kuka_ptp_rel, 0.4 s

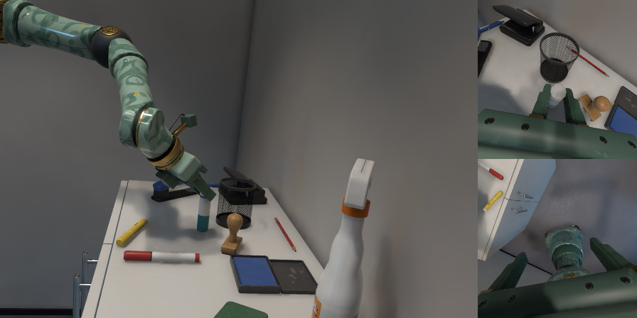R joints 123 13 -93 98 -101 108 -131, 412 -2 319, 0 0 -100, 0 -100 0, 110. L joints 94 25 -118 60 88 -100 -28, 639 383 91, 20 71 -68, 96 -27 0, 24. Torso joints 313. Camera 1189 -320 394, -54 80 -24, 81 58 11

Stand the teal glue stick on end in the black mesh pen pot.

R: PTP_REL {A1 -0.13, A2 -0.05, A3 -0.08, A4 -0.08, A5 -0.04, A6 -0.08, A7 -0.02}
L: PTP_REL {A1 6.30, A2 2.22, A3 -0.47, A4 5.04, A5 4.81, A6 -4.82, A7 0.51}
L: GRIP(15.8)
